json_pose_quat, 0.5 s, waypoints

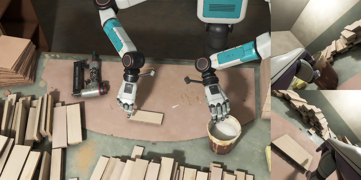R 536 -361 60, -1 -10 -99, 100 -8 0, 42, tips 15 6 122, 15 89 122, 6 36 87, -9 32 79, -18 32 71. L 593 -5 112, 46 16 -87, -82 -30 -49, 3, tips 15 -39 121, 21 -61 122, 4 -53 123, -13 -55 120, -28 -67 107. Camera 1421 -68 1323, -61 -18 -78, -17 98 -10
{"right": {"position": [0.536, -0.361, 0.060], "rotation": [0.035, 0.735, 0.676, -0.036], "gripper": 0.042, "thumb": [0.015, 0.006, 0.122], "index": [0.015, 0.089, 0.122], "middle": [0.006, 0.036, 0.087], "ring": [-0.009, 0.032, 0.079], "little": [-0.018, 0.032, 0.071]}, "left": {"position": [0.593, -0.005, 0.112], "rotation": [0.207, -0.792, 0.554, -0.148], "gripper": 0.003, "thumb": [0.015, -0.039, 0.121], "index": [0.021, -0.061, 0.122], "middle": [0.004, -0.053, 0.123], "ring": [-0.013, -0.055, 0.120], "little": [-0.028, -0.067, 0.107]}}

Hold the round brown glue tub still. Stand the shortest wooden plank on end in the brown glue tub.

{"right": {"position": [0.538, -0.360, 0.047], "ring": [-0.009, 0.031, 0.078]}, "left": {"position": [0.593, -0.005, 0.113], "rotation": [0.209, -0.792, 0.554, -0.148], "gripper": 0.000, "thumb": [0.015, -0.050, 0.117], "index": [0.021, -0.056, 0.121], "middle": [0.004, -0.049, 0.121], "ring": [-0.013, -0.054, 0.120], "little": [-0.028, -0.066, 0.107]}}
